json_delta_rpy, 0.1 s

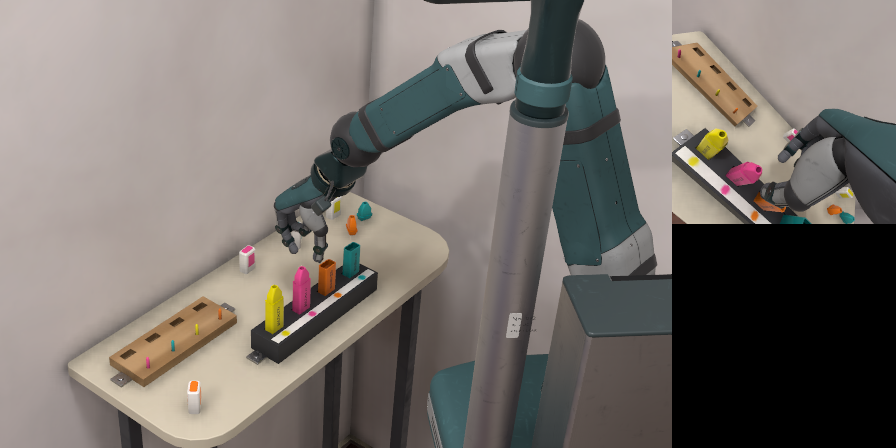R 421 341 136, -5 -14 -99, 67 73 -14, 18, tips 15 24 125, 15 70 126, 6 43 74. Base. Camera -905 455 1083, 82 -10 -56, -10 -99 3

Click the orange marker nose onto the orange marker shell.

{"arm": {"position": {"x": 23.4, "y": -9.0, "z": -1.0}, "rotation": {"roll": -3.5, "pitch": 0.6, "yaw": 4.1}}}
